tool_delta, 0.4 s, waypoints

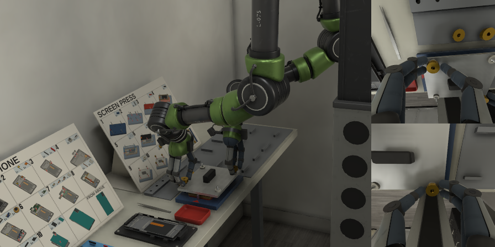R 98 733 1490, 0 100 1, 38 -1 92, 27, tips 0 -24 145, 12 20 146, -12 21 146. L -63 733 1435, 0 100 -1, 62 1 78, 26, tips 0 23 145, 12 -19 146, -12 -20 146. Base. Camera 1599, -3 36 93, 100 8 0

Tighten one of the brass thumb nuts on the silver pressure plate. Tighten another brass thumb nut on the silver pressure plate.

R501499499501500391502t500500501i500502500m500502500 L499500499500499390504t500500500i500497501m500497501 B500500500
